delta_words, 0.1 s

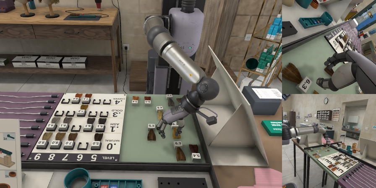R 108 513 487, 0 100 0, -100 0 -6, 33, tips 13 16 105, 20 62 106, 6 63 105, -8 34 55. Base. Camera 1433, 1 58 82, 100 -1 0

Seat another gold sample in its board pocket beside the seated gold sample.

R right 31 down 16 near 5 tipaway 0 open 1t500500500i500500500m500500500r500500500 B500500500
